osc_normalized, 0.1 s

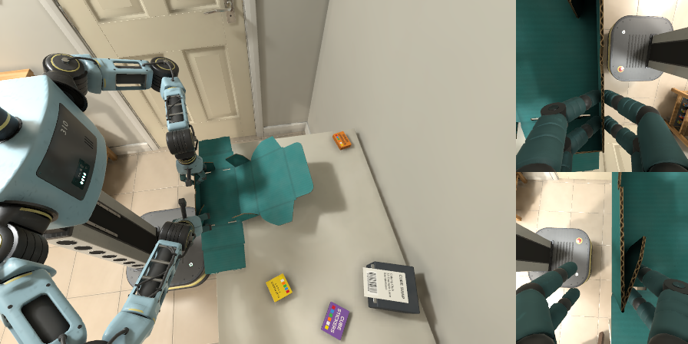R 319 -97 830, -3 44 -90, 100 5 -1, 59, tips 18 -37 131, 19 38 131, -19 37 131, -19 -37 131. L 331 61 861, -9 0 -100, -100 0 9, 0, tips 18 5 130, 19 -7 130, -19 -6 130, -19 6 130. Base. Camera 546 -388 1659, 1 48 -88, 99 -13 -6

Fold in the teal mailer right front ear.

[-0.003, -0.011, 0.001, -0.001, 0.004, 0.000, -0.05, 0.000, 0.000, 0.000, 0.000, 0.000, 0.000, 0.000, 0.000, 0.000, 0.000, 0.000, 0.000, 0.000, 0.000, 0.000, 0.000, 0.000, 0.000, 1.00, 0.000, 0.000, 0.000, 0.000, 0.000, 0.000, 0.000, 0.000, 0.000, 0.000, 0.000, 0.000, 0.000, 0.000, 0.000]
